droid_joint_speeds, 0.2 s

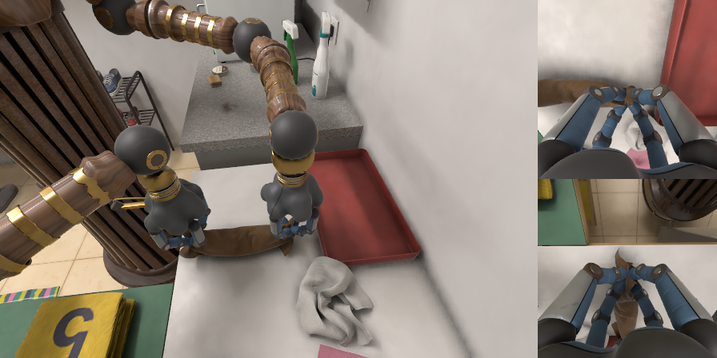R joints 59 79 -93 129 79 -94 0, 523 -225 880, -1 0 -100, 35 94 0, 9, tips 0 -14 176, 14 0 176, 0 14 176, -11 -3 175. L joints 5 83 -88 69 83 -88 -46, 749 -123 880, 0 -1 -100, 35 94 -1, 9, tips 0 14 177, 13 0 177, -1 -14 177, -12 1 176. Torso joints 252. Base. Camera 834 -444 1419, -26 62 -74, 94 33 -5

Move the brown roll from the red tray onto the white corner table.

[-0.03, -0.05, -0.06, 0.02, -0.07, 0.01, 0.06, 1.00, 0.000, 0.000, 0.000, 0.000, 0.000, 0.000, 0.000, 0.000, 0.000, 0.000, 0.000, 0.000, 0.06, -0.05, -0.02, 0.07, -0.04, 0.03, 0.02, 1.00, 0.000, 0.000, 0.000, 0.000, 0.000, 0.000, 0.000, 0.000, 0.000, 0.000, 0.000, 0.000, 0.000, 0.000, 0.000, 0.00]
